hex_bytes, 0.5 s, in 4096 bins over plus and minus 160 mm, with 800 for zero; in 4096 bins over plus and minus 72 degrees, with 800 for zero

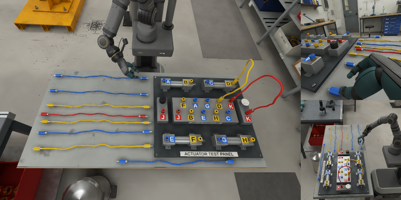R -39 611 457, 78 63 1, 0 2 -100, 12, tips 13 22 104, 13 57 105, 5 36 62. Base. Camera 1482, 5 89 44, 100 -5 0

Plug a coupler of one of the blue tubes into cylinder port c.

7DF7F784D8008107EAD89800800800800800800800800800800800800
